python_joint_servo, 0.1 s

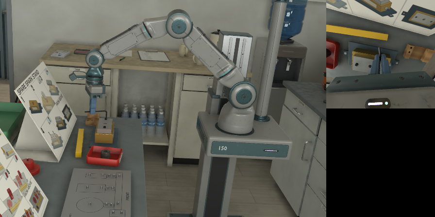R joints 88 42 -6 82 6 55 -24, 38 -599 111, 1 -3 -100, -95 -30 0, 4. Torso joints 489. Base. Camera 1677 -465 734, -94 9 -34, 6 99 9
arm.servo_j([1.539, 0.730, -0.110, 1.434, 0.098, 0.954, -0.412])
arm.gripper.move(0.004)
torso.move(0.489)
base.move(0.000, 0.000, 0.000)

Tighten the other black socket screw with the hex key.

arm.servo_j([1.534, 0.739, -0.135, 1.422, 0.117, 0.958, -0.339])
arm.gripper.move(0.000)
